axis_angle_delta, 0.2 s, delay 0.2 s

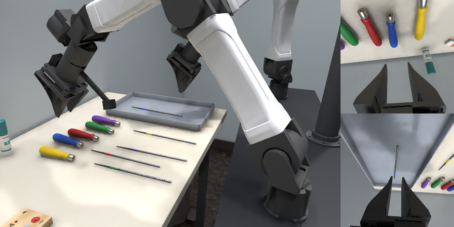R 359 -126 905, 54 -5 -84, 9 100 0, 18. L 593 163 904, 63 -4 -78, 8 100 1, 40. Camera 128 702 1176, 29 -88 -39, -95 -32 1

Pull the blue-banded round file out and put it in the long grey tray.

right position: -1.1 0.1 1.7; rotation: -0.28 0.93 -0.24 0.3
left position: -1.1 -0.1 1.6; rotation: 0.18 0.95 -0.27 0.3
